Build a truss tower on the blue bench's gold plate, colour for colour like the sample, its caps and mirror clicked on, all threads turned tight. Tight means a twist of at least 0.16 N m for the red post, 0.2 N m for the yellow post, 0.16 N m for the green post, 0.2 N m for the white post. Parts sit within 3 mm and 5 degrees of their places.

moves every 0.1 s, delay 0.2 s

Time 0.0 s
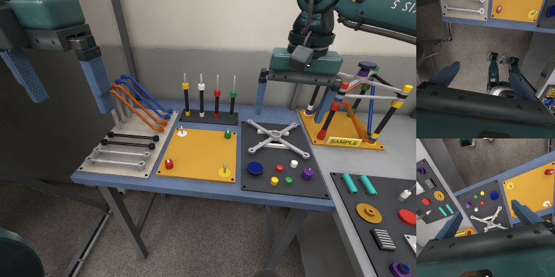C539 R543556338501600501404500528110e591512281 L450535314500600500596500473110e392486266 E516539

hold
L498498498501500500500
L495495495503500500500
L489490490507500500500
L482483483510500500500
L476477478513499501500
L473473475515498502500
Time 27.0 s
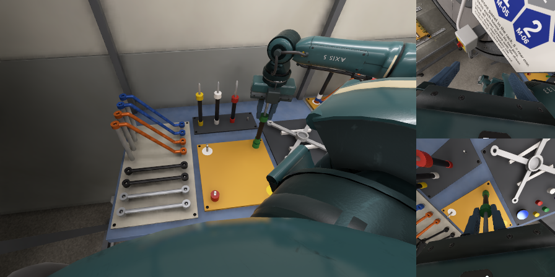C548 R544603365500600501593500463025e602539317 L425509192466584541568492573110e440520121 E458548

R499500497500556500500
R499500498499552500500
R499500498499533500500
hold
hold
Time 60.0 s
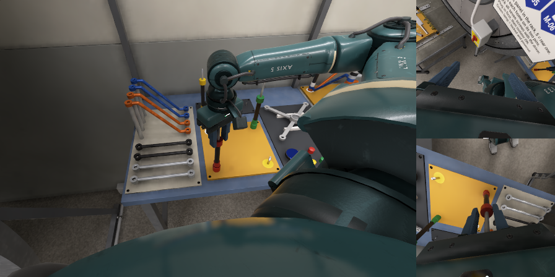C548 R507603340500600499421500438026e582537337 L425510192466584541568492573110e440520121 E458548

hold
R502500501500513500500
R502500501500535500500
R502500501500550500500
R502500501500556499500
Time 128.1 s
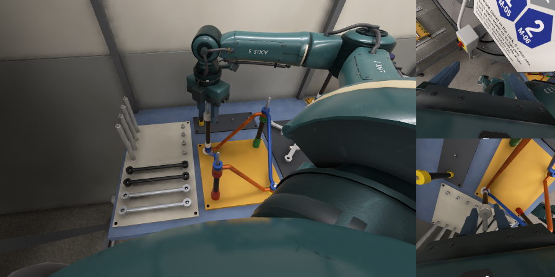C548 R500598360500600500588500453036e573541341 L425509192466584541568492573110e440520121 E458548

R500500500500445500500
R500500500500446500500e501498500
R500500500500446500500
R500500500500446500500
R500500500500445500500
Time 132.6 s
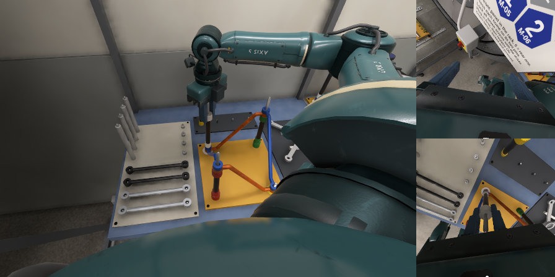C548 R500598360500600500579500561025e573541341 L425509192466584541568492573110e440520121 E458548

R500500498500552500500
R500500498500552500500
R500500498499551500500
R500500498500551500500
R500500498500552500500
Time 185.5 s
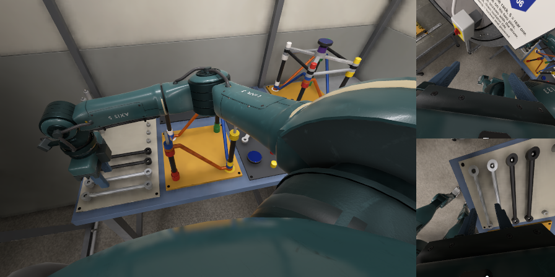C548 R429619321501600501481500598041e502558336 L425509192466584541568492573110e440520121 E458548

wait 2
Re500492502
Re498482504
R500500500e495477504
Re495478503
R500500499e495477502
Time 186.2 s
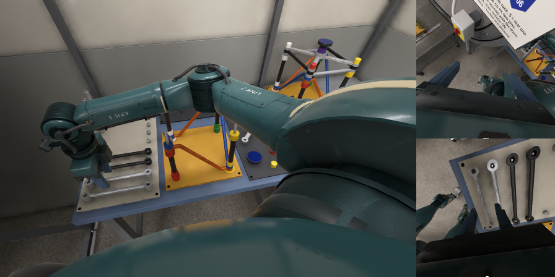C548 R429620321501600501481500598041e501553337 L425509192466584541568492573110e439520121 E458548

Re497484501
hold
hold
R500500500
hold
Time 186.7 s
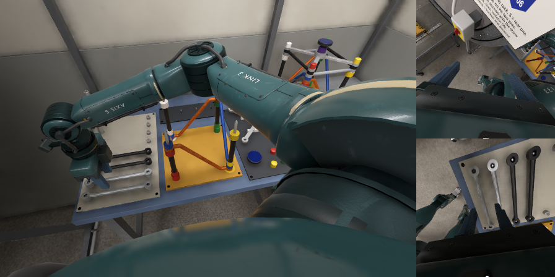C548 R429620321501600500481500598041e499546338 L425509192466584541568492573110e440520121 E458548

R500500500500500500495
R500505497500499500500
R501513493
R501525493500499500500
R500535497
R500534499499500501500
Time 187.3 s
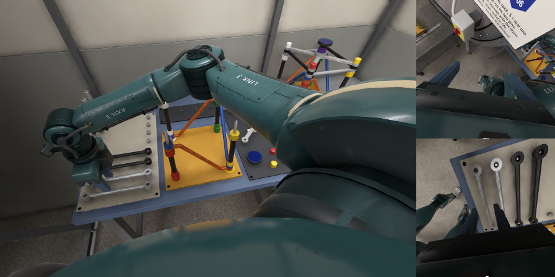C548 R429625319501600501480500598036e499549337 L425509192466584541568492573110e439520121 E458548

R499524500
R500513500
R500505500
hold
hold
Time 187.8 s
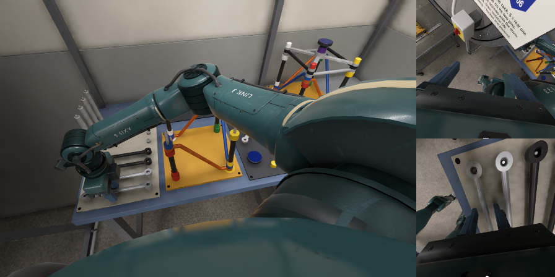C548 R429637318500600500480500598036e498555335 L425509192466584541568492573110e439520121 E458548

hold
R500500500500500500464
hold
hold
hold
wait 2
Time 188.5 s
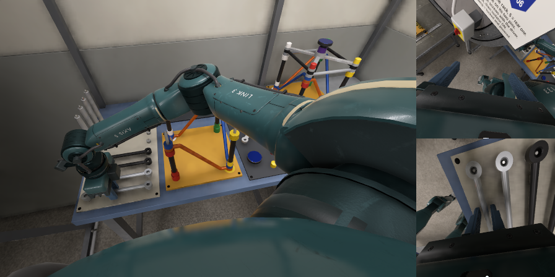C548 R429637319500600500480500598013e498555335 L425509192466584541568492573110e439520121 E458548

R500497500
R500489500
R502477500
R509461498
R519450496
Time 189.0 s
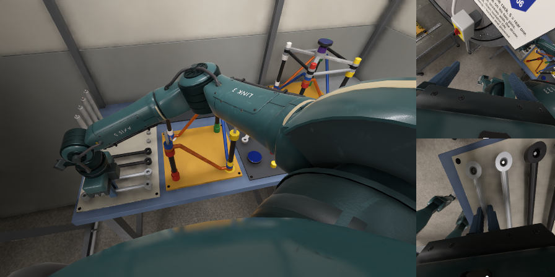C548 R429634318500600500480500598010e499553336 L425509192466584541568492573110e440520121 E458548

R530447495e527468519
R539451495500499500500e534469519
R545455497e540471518
R549458500500500499500e545476515
R552460505e547479511
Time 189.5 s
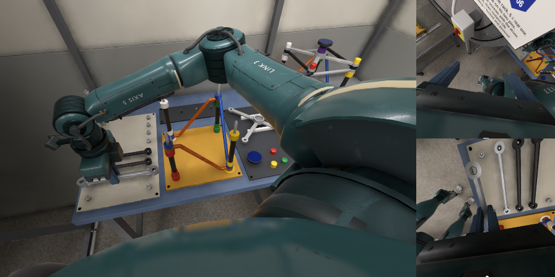C548 R443608316499600500479500598010e515537346 L425509192466584541568491573110e439520121 E458548

R553464509
R553467515500500499500
R553469521
R550471526
R547475530
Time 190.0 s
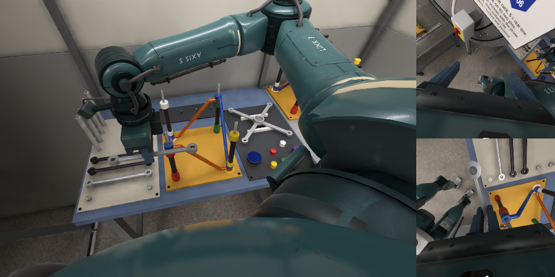C548 R471589321499600500480500598010e545529349 L425510192466584541568491573110e439521121 E458548

R539484530
R530493526
R518502517
R508508508
R502507503
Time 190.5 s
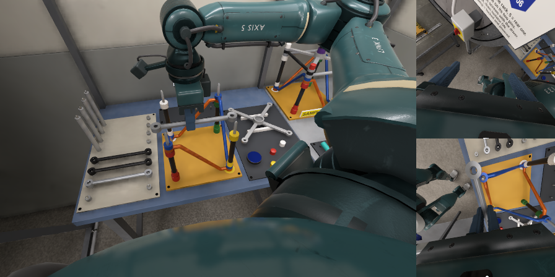C548 R492580335499600499480500598010e567530344 L425510192466584541568492573110e439521121 E458548

hold
hold
hold
hold
R501506499
R501512499
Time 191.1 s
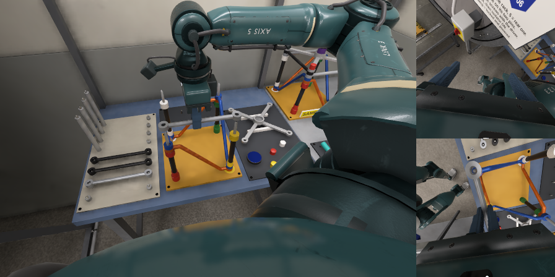C548 R493582336500600500480500598010e568530344 L425510192466584541568492573110e439521121 E458548

R501516499
R500517500
R500519500
R500519500
R500516500e500502500
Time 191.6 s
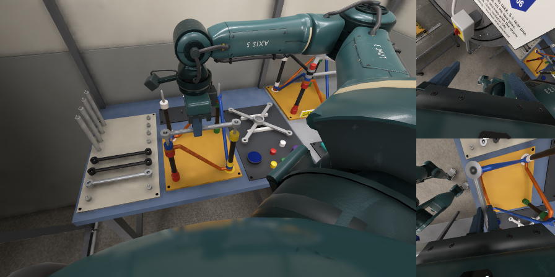C548 R493590336500600500480500598010e568533344 L425510192466584541568492573110e439521121 E458548

R500512500
R500506500
R500502500
hold
hold
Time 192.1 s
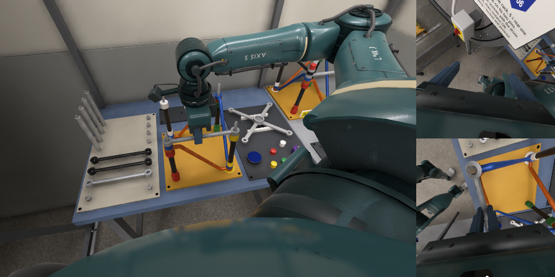C548 R493596336500600500480500598010e568534344 L425510192466584541568492573110e439521121 E458548

R500500500500500500526
hold
hold
hold
hold
hold
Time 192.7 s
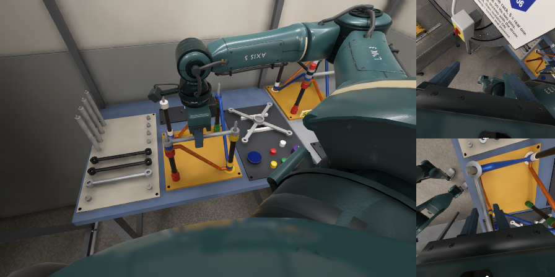C548 R493596336500600500480500598036e568534344 L425510192466584541568492573110e439521121 E458548

R500496500
R500488500
R497475500
R491462499
R478462498
R463473496e461484510
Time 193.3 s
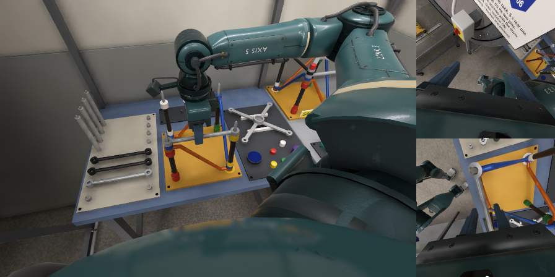C548 R492588336500600500480500598036e566531344 L425510192466584541568492573110e439521121 E458548

R451488495e448485510
R444503495
R442515494
R443523494
R444528494499500501500
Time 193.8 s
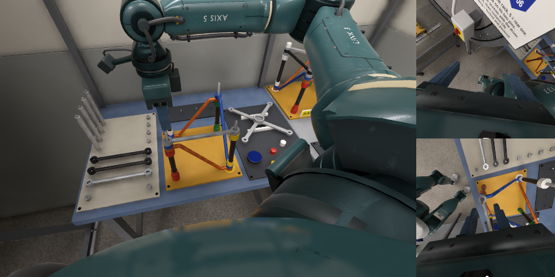C548 R469579334500600500480500598036e539526349 L425509192466584541568492573110e440520121 E458548

R446533494
R449537495
R453542496
R460547496
R467552497
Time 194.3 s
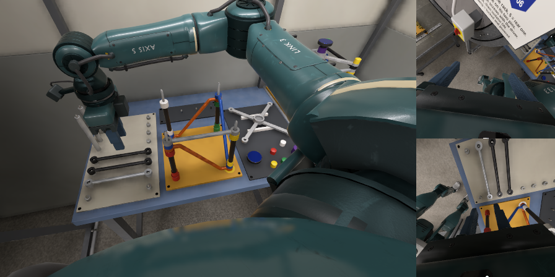C548 R440596331500600499480501598036e511534344 L425509192466584541568492573110e440520121 E458548

R477553498
R487548499
R494538500
R498525500
R500513501
